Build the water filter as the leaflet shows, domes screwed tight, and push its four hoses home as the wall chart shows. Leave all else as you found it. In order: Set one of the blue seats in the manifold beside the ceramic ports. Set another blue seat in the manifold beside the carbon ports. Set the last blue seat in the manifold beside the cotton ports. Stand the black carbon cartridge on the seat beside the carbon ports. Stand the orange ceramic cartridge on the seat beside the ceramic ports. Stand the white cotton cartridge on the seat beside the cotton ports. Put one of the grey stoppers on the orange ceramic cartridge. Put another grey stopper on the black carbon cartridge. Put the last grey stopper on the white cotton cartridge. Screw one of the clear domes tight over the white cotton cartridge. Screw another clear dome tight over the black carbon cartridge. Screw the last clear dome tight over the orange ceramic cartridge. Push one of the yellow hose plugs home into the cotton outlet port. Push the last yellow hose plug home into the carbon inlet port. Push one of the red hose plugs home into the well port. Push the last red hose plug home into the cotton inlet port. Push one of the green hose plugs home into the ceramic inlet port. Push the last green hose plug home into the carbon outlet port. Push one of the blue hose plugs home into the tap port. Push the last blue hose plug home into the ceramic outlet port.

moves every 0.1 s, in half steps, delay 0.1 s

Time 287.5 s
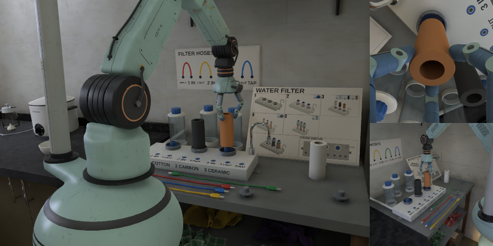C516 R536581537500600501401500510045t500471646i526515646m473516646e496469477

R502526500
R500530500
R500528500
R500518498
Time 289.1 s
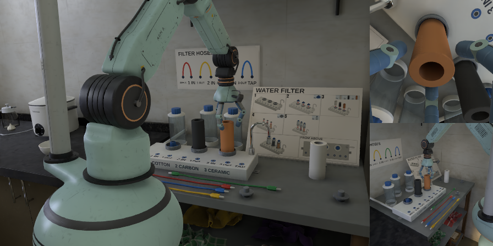C516 R536588537500600501401500510066t500459647i535521646m464521647e498472479

hold
hold
hold
R500494500
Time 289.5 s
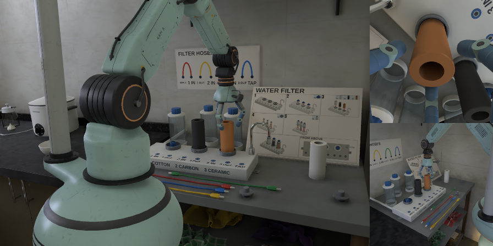C516 R536588537500600501401500510067t500459647i536521646m464521647e498472479

R500472500
R502450498500502500500
R511440492500508500500
R527444484500516500500
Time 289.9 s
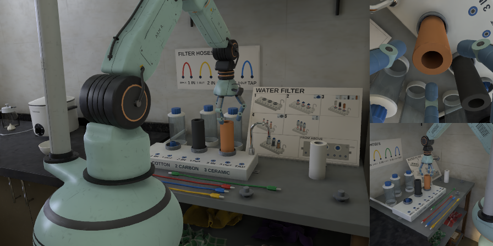C516 R537579536500600501401500513067t500459647i536521646m464521647e496469476

R557458472500530500500
R581474457500544502500
R594492447498554502500
R599504443498562500500
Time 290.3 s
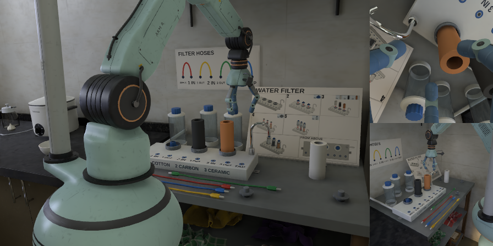C516 R550573529500600501407499537067t500459647i536521646m464521647e499468472

R599514445500566500500
R598518447500568500500
R599524445498570500500
R597528445498570500500
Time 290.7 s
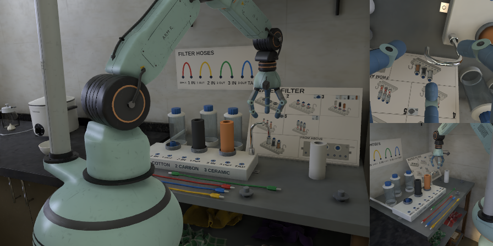C516 R574576516499600501442499581067t500459647i536521646m464521647e514475468

R594530447500568498500
R594532447500562498500
R593534447500556498500
R588536452500548500500
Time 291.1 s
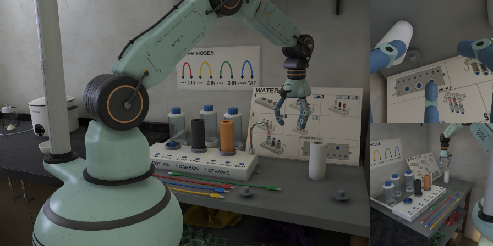C516 R595583505500600500486500599067t500459647i536521646m464521647e526486465

R572530460500538498500
R551524471498524498500
R526512486498510498500
hold
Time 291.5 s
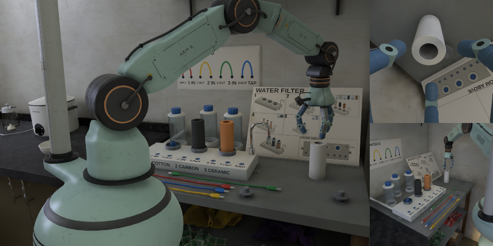C516 R607589498500600500506500600067t500459647i536521646m464521647e534495463

hold
R498500500500500500500
R500504500
R502522502
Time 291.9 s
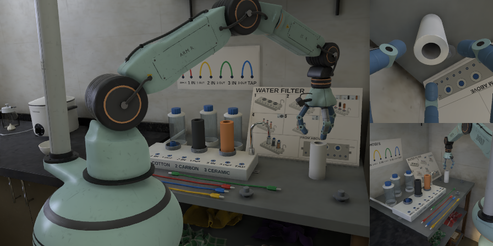C516 R607589498500600500506500600067t500459647i536521646m464521647e534495463

R504544503
R504554501
R502548500
R500528500
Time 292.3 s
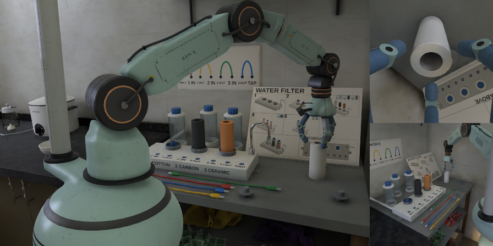C516 R607599498500600500506500600067t500459647i536521646m464521647e536501464

hold
hold
hold
Rt500505500i496498501m504497500
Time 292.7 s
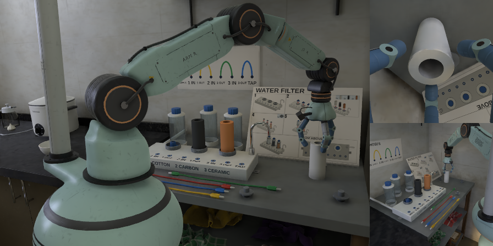C516 R607600498500600500506500600067t500459647i536521646m464521647e536501464

hold
Rt500505500i496498500m504497500
Rt500505500i495497500m505498500
Rt500505500i495497500m505498500
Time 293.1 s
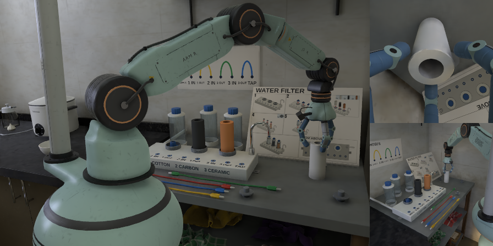C516 R607600498500600500506500600056t500465647i531518647m468518647e536501464

Rt500505500i496497500m505498500
Rt500505500i495497500m504497500
Rt500501500i498499500m504497500
Rt500504498i495497498m505497498
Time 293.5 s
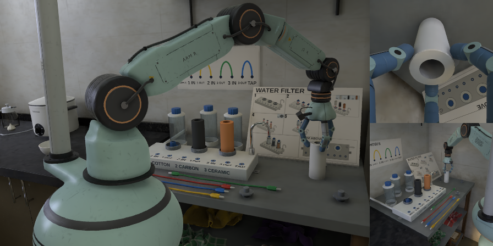C516 R607600498500600500506500600048t500469647i528516647m472516647e536501464

Rt500510496i488493495m512493495
Rt500516494i481489492m519489492
Rt500516494i480489491
R496492497m519489492
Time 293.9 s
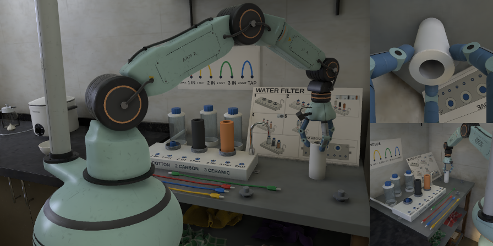C516 R607600498500600500506500600045t500470646i527515646m474516646e536501464

R488478496i481489492
R469466491
R439460487498502502500
R413460489497504504500
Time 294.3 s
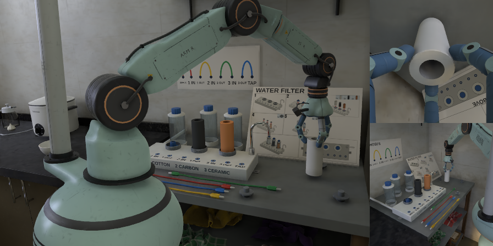C516 R600594497500600499506501600045t500470646i526515646m474516646e531491463

R397460497495504503500
R392462509495504503500
R391464517495504505500
R387466524495504505500
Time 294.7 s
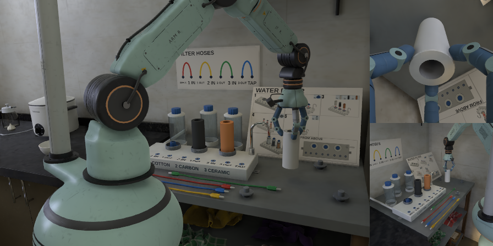C516 R581587497499600497509503600045t500470646i526515646m474516646e521478462

R389470530495504503500
R390472535497504504500
R392472537497506506500
R393474541497506504500
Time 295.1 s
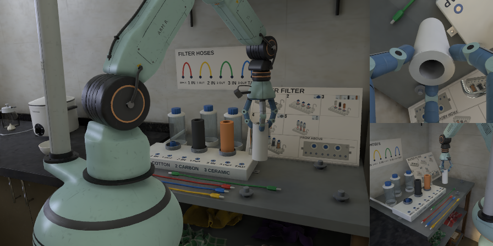C516 R557580503497600495512506599045t500470646i526515646m474516646e507466463

R392476547498506502500
R392478549500506502500
R393480553500506502500
R397482556500506502500
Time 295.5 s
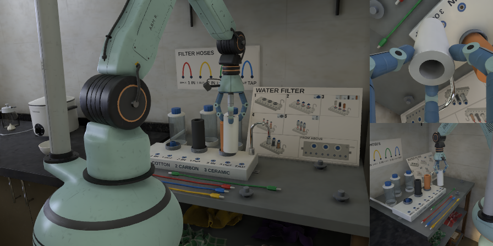C516 R533575513496600494516507598045t500470646i526515646m474516646e494460463

R399484558502504502500
R398486562502504500500
R398488564502506500500
R404492567504506501500
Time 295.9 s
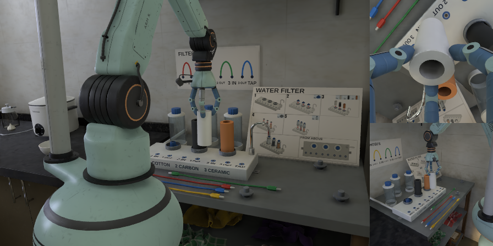C516 R509572527497600494521506598045t500470646i526515646m474516646e482458467

R405494571504504499500
R410498578504504499500
R415506583506504499500
R429516589506504499500
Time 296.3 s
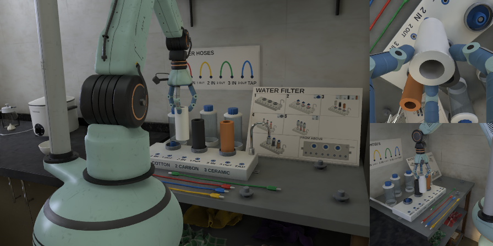C516 R489572543499600497524503597045t500470646i526515646m474516646e475460475

R444524595504504499500
R465530588504502499500
R490532569504502499500
R504526545
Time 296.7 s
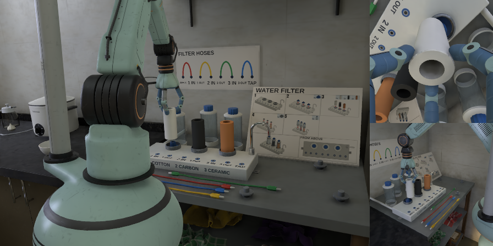C516 R481578561501600499526501597045t500470646i526515646m474516646e472470488

R503512519
hold
hold
hold
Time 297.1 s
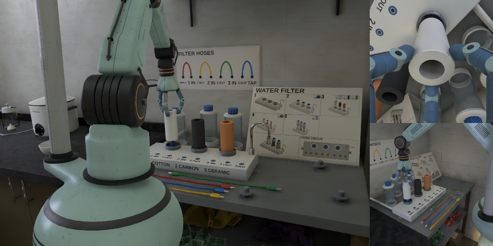C516 R482579563500600500526500596045t500470646i526515646m474516646e472472489

R504508501
R504516499502500498500
R502524498
R500528498
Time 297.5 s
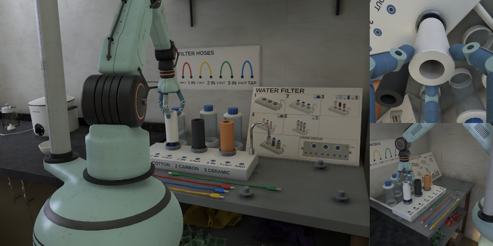C516 R482582563501600501526499596045t500470646i526515646m474516646e472472490

R500534500
R502534500
R500520500
R500506500
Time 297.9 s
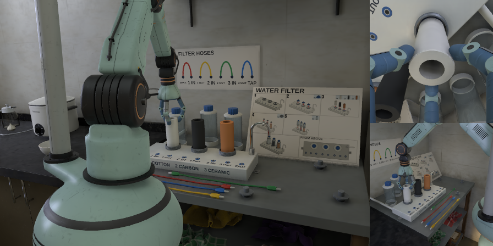C516 R482588563501600501526499596045t500470646i527516646m474516646e473475492

hold
hold
Rt500511497i486491495m514491495
Rt500504499i495497499m505497499
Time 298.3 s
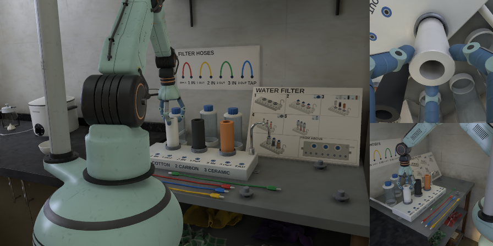C516 R482588563501600501526499596045t500470646i527516646m474516646e473475492

Rt500499500i501501500m499501500
Rt500497500i503502500m497502500
Rt500495500i504502500m496502500
R500502500t500492500i506503500m493503500
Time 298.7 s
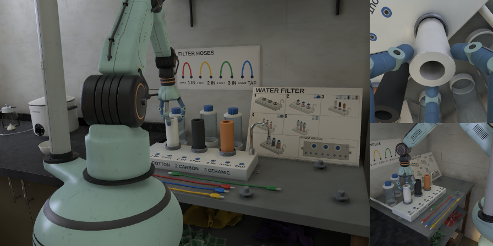C516 R482589563501600501526499596051t500467646i529517646m471518646e473475493

Rm495502500
hold
hold
hold
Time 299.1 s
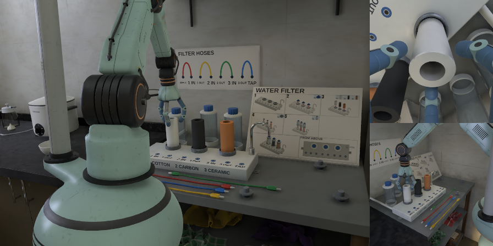C516 R482589563501600501526499596062t500461646i534520647m466520646e473475493

R500494500
R500474500
R500458500
R500468500
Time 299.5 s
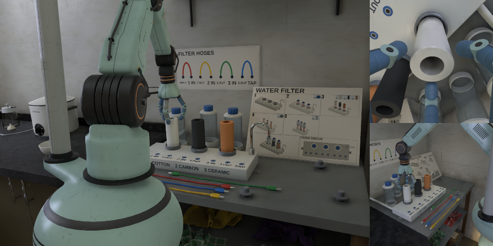C516 R482584563501600501526499596063t500461646i534520647m466520646e472473491

R500488500
hold
hold
R514478488t500511500i490494500m510494500
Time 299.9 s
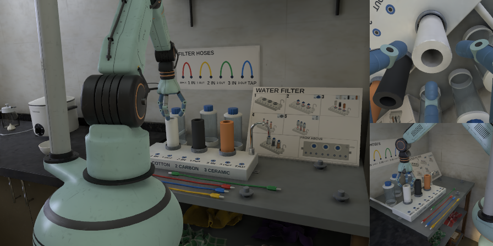C516 R482582563501600501526499596063t500461646i534520647m466520646e472472490

R530458474
R555454455t500511500i490494500m510494500
R573464440t500502500i498499499m502499499
R585478429t500504499i494496498m506496498
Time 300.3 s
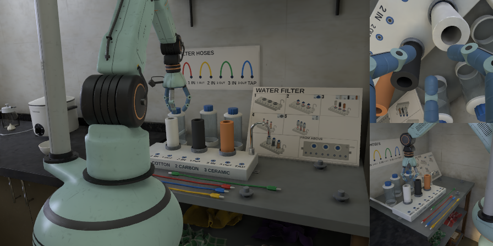C516 R493573554501600501526499596040t500472646i524514646m476514646e476465481

R587490428498502500500t500504500i496498500m504498500
R587500426i497498501m503499501
R587506428t500503501i498499501m502499501
R587512428t500502500i496498499m504498499
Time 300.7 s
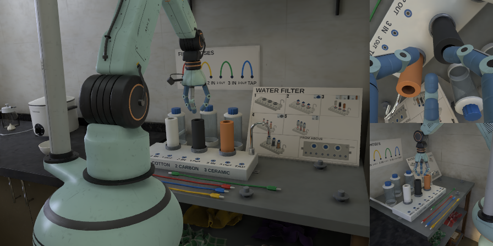C516 R510573540501600501527499596032t500476646i521512646m479512646e482462474

R587516428t500508497i489493495m512493495
R587520428t500503499i496498499m504498499
R587524428t500506498i493496497m507496497
R587526430t500496502i505503503m494503503
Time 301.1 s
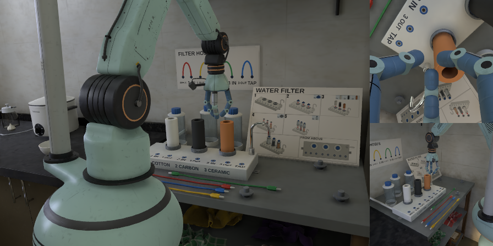C516 R531577523500600501527499596017t500482645i514508644m487508644e491461467

R585526429498502498500
R585528429t500496502
R585530429
R585532429498500500500
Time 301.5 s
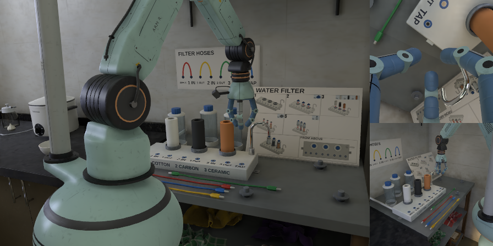C516 R548582509500600501528499596027t500478646i518510647m482511646e499462464

R585532429
R585534429
R583534429498502498500
R583536431
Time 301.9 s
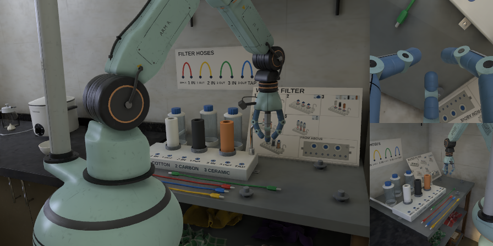C516 R568590492500600500528500596027t500478647i519511647m481511647e513469459

R583538431
R583540431
R583540431
R583542431
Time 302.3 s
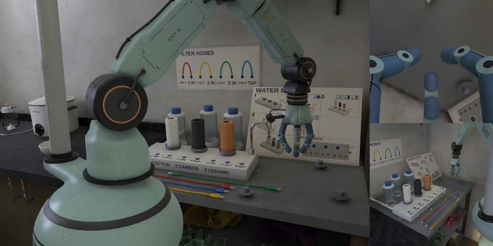C516 R586599477500600500529500596027t500478647i519511647m481511647e526478454

R582544433
R580546435
R574546438500502500500
R560540450
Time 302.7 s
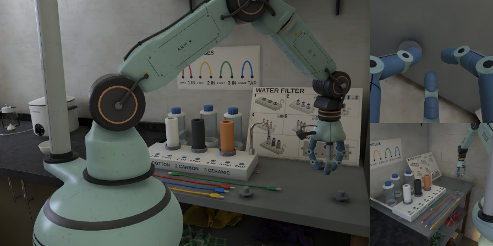C516 R604609463499600500529500596027t500478647i519511647m481511647e538492448

R543532466
R523518483
hold
R500500500498500498500
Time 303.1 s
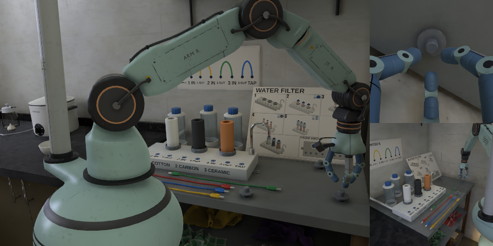C516 R609613458499600500529500596027t500478647i519511647m481511647e542498445

hold
hold
R496518501
R492536501
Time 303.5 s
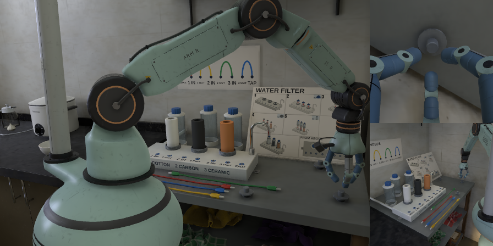C516 R609614458500600500529500596027t500478647i519511647m481511647e542498446

R494542501
R498536500
R500524500
hold
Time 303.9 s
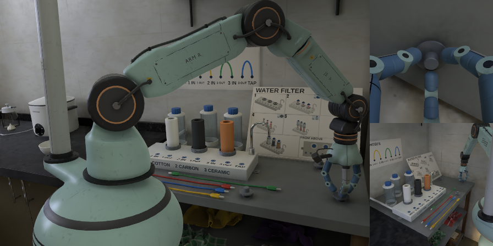C516 R608622458500600500529500596027t500478647i519511647m481511647e544503446

hold
hold
Rt500505500i496498500m504498500
hold
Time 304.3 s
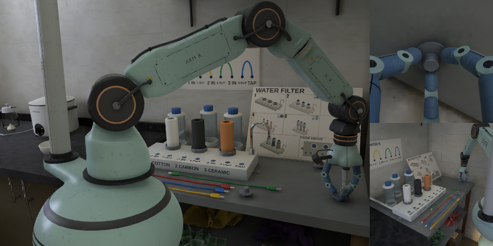C516 R608622458500600500529500596026t500479647i518510647m482511647e544503446

Rt500505500i495497500m505497500
Rt500505500i495497500m505497500
Rt500505500i495497500m505497500
Rt500501500i499500500m505497500
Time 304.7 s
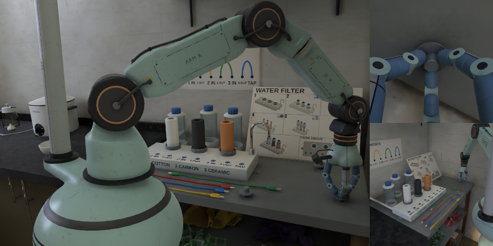C516 R608622458500600500529500596015t500485647i514508647m486508647e544502446

Rt500505497i494496496m506496496
Rt500510494i487493492m512493492
R500498500t500512494i485491491m514492491
R497482504t500509496i488493494m511494494
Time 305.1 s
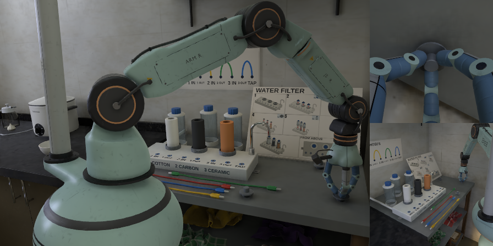C516 R608622458500600500529500596013t500486646i513507646m488507646e544502446

R490464511500498500500
R474452529500494500500
R455450548500490500500
R442444564500486500500
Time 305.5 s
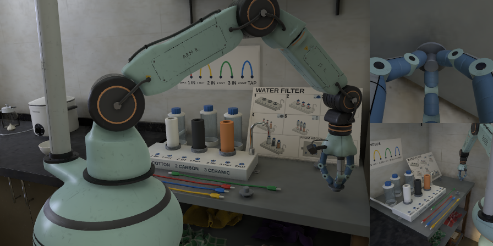C516 R605614463501600500527500596013t500485646i513507647m488507646e541497447

R435440574500482502500
R433438575500480502500t500510495i487492492m512493493
R432440577500478502500t500512494i486491491m514492491
R430440577500476502500t500513494i484490490m515491491
